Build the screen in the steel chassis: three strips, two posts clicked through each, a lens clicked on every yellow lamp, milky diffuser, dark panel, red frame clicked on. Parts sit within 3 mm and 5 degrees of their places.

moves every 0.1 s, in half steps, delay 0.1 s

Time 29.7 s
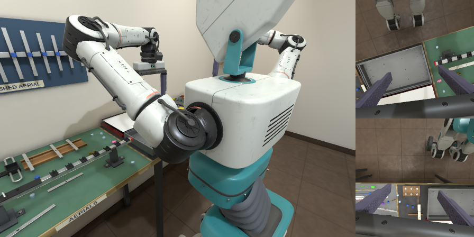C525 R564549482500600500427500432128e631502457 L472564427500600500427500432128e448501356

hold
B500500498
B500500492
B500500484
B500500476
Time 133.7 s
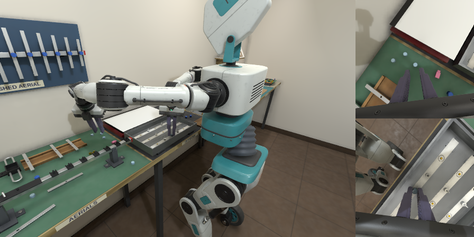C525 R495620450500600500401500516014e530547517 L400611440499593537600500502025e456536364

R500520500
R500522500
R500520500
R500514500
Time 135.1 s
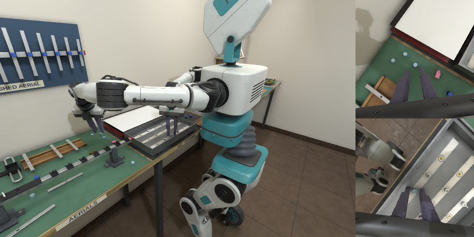C525 R496620450500600500401500516026e530547517 L400611440499593537600500502025e456536364

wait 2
R500498500
R500494500
R501488502
R505472509
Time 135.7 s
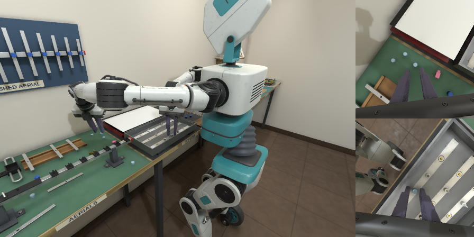C525 R496619450500600500401500516026e530546517 L400611440499593537600500502025e456536364

R512454519
R532452542
R548462569
R557476583
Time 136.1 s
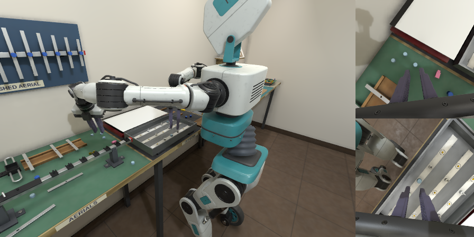C525 R502609459499600500401499516026e535541527 L400611440499593538600500502025e456536364

R560486586
R562492585
R562496585
R563498587
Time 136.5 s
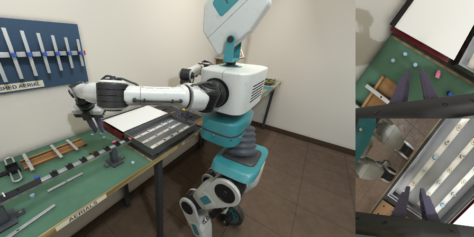C525 R515607478499600500401499516026e550540545 L400611440499593538600500502025e456536364

R563500587
R562500585
R562500585
R562500585
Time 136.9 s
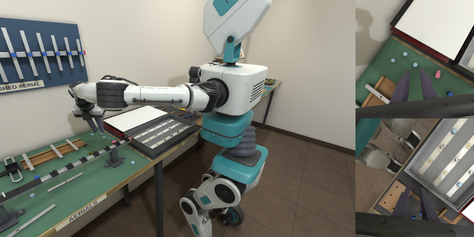C525 R528607494499600500401499516026e566541556 L400611440499593538600500502025e456536364

R560500586
R560500586501498497500
R562502585
R561506584e623500504
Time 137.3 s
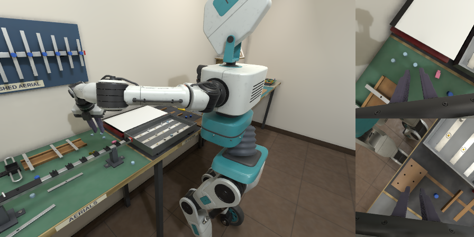C525 R541607513500600500401500515026e592543565 L400611440499593538600500502025e456536364

R556510581
R542520560
R526528538
R512520519
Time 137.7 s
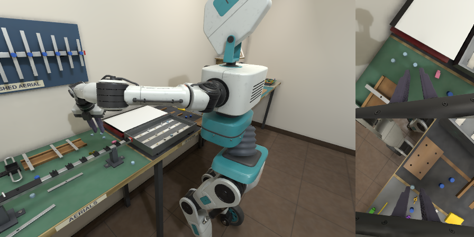C525 R552610528500600500401500515026e617544564 L401611440499593538600500502025e456536364

hold
hold
hold
hold
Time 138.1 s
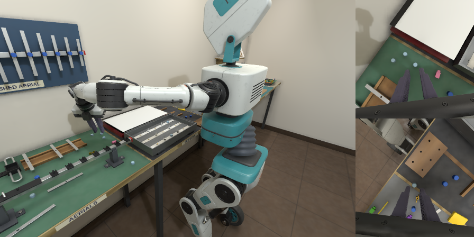C525 R553612530500600500401500515026e620545564 L400611440499593537600500502025e456536364

R500518500
R500538500
R502548499
R502550499
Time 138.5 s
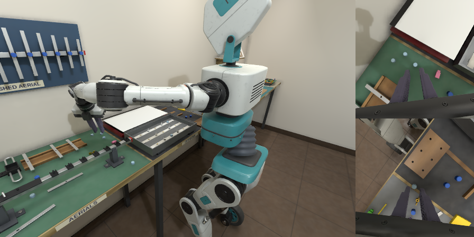C525 R553618529500600500401500515026e620547564 L400611440499593537600500502025e456536364

R500542500
R500530500
R500514500
R500504500
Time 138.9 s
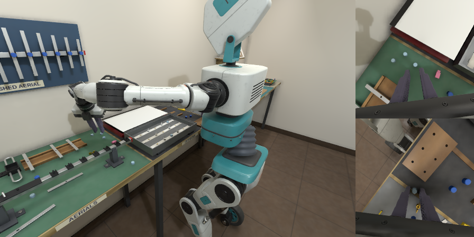C525 R553625529500600500401500515026e619550564 L400611440499593537600500502025e456536364

hold
R500500500500500500474
hold
hold
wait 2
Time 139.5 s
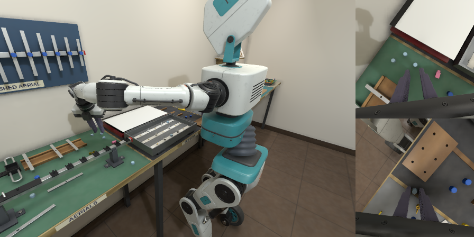C525 R553625529500600500401500515015e619550564 L400611440499593537600500502025e456536364

hold
R500496500
R494474494
R485450479
R469444455e436476511
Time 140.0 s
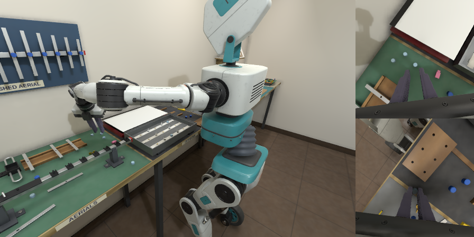C525 R553623529500600500401500515014e619549564 L400611440499593537600500502025e456536364

R454448433
R445456418
R442466413
R439474412
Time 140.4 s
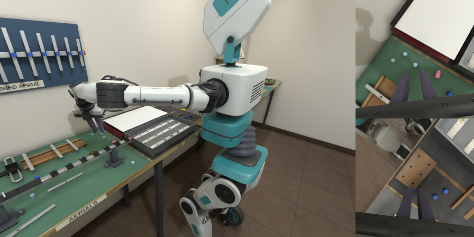C525 R544611516500600501401500515014e599545566 L400611440499593537600500502025e456536364

R439476412
R439480412
R441484411e392482450
R439490410
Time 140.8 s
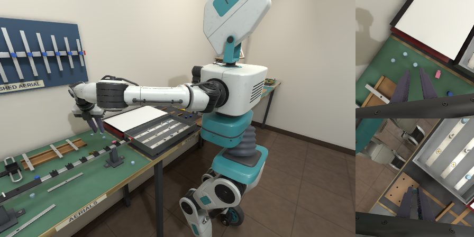C525 R528606494501600501401501515014e565541556 L400611440499593537600501502025e456536364

R439500410
R445524417
R453546429
R467556456
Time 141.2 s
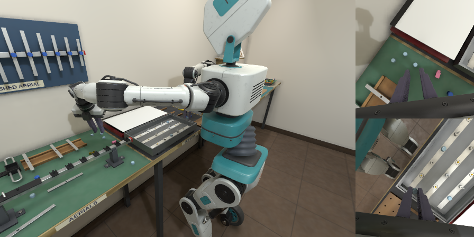C525 R517607477501600501401501515014e549541545 L400611440499593537600500502025e456536364

R484556482499500503500
R497536497
R500512500
hold
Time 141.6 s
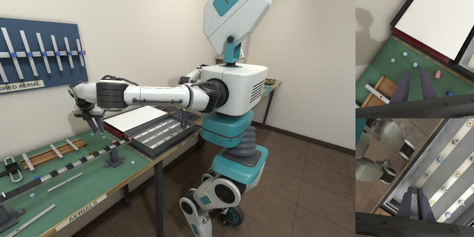C525 R513617471500600500401500515014e544546539 L400611440499593537600500502025e456536364

hold
R501508502
R501514502
R501516502
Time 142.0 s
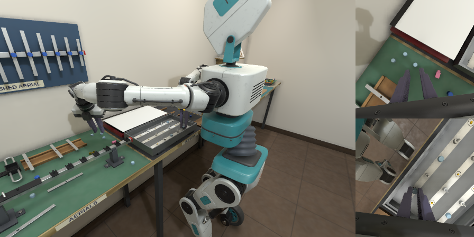C525 R513619471500600500401500515014e544547539 L400611440499593537600500502025e456536364

R500516500
R500518500
R500524500
R500526500
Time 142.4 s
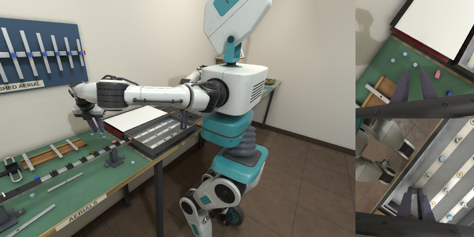C525 R513620471500600500401500515014e544548539 L401611440499593538600501502025e456536364

R500524500
R500518500
R500510500
R500504500
R500500500
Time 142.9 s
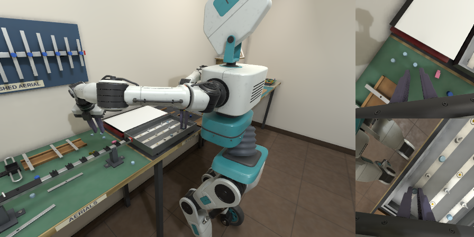C525 R513620471500600500401500515014e544548539 L401611440499593537600500502025e456536364

hold
hold
R500496500
hold
R500496500
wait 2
R500498500500500500512 L501516516
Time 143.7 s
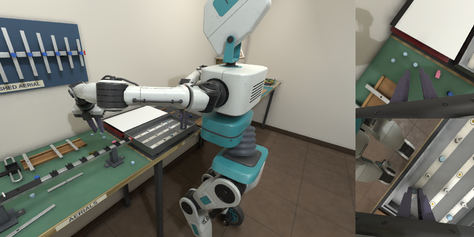C525 R513620471500600500401500515014e544548539 L400611440499593537600500502025e456536364

L502532535
L502546541
L501550537
L501546523
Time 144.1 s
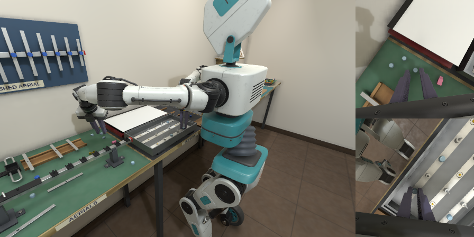C525 R513620471500600500401500515014e544548539 L401617446499593537600500502025e454538369

L499534509
R500502500 L498518501
hold
hold
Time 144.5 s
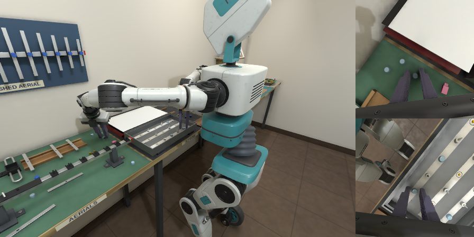C525 R513620471500600500401500515026e544548539 L401625449499593537600500502025e453541373

L499500498500500500474
hold
hold
hold
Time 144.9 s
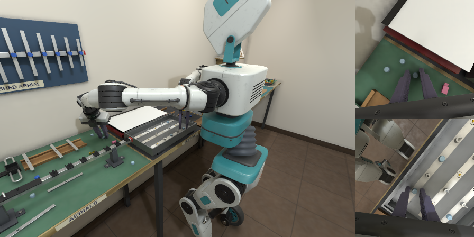C525 R513620471500600500401500515026e544548539 L401625448499593537600500502015e453541372

hold
hold
L502496499
L507476496
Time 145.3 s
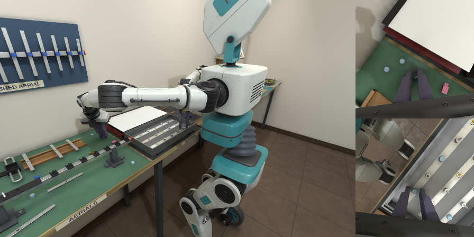C525 R513620471500600500401500515026e544548539 L401625448499593537600500502014e453541372

R500498500 L517454488
R500494500 L544442486
R501488502500502500500 L570442489
R507470510500506500500 L586450494
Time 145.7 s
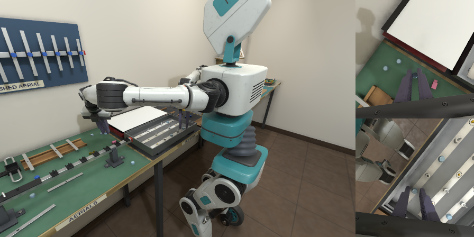C525 R513618471500600500401500516026e544547540 L410613446498593538600501502014e457536362

R513452523498510501500 L592460499
R528452550496518501500 L597468501
R544464574494526502500 L599474503
R552476588494530502500 L600484507
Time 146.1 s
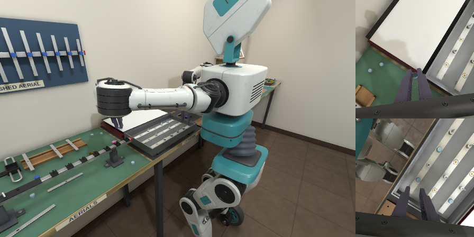C525 R517610479499600498403500526026e550543545 L428606446498593538600501502014e461536354

R556486592494530502500 L599498509
R554494592496530501500 L589524516
R554498592496530499500 L572546522e494496508
R554500594496530501500 L544556520
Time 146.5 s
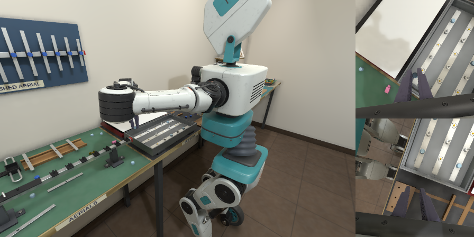C525 R530607499496600494412499548026e575543561 L448608448499593537600501502014e464537349

R554500594496530501500e643498523 L517548516
R554500594496530501500 L507530508
R552500593497530503500
R554500592497530503500 L498500501
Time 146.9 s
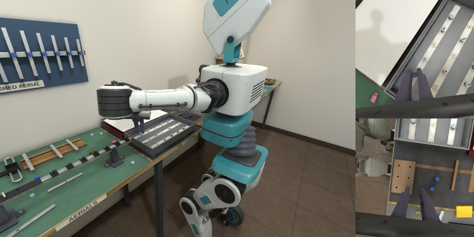C525 R543607522491599491427500569026e614544565 L452617451499593537600500502014e461537353

R554498594497530503500
R554498594497530503500
R553500597497530505500
R552500595499530504500
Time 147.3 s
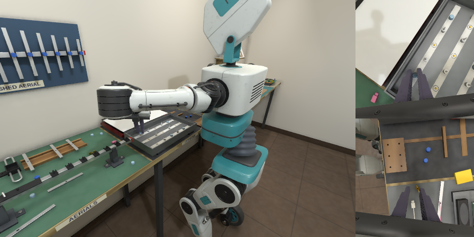C525 R553606540487599490442500582026e634545559 L452617451499593537600500502014e461537353

R552500595499530503500
R552498595499528503500
R552498595499528504500
R552500595500530506500
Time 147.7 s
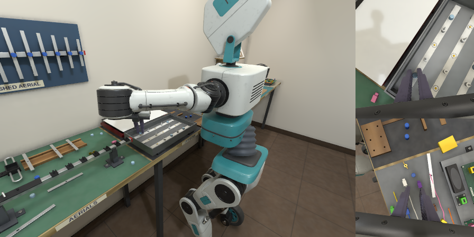C525 R567606564481598492464500593026e652544548 L452617451499593537600500502014e461537353

R553500597500530506500
R553500597499530504500
R552498595499530504500e514504490
R552498595500530506500e509506495
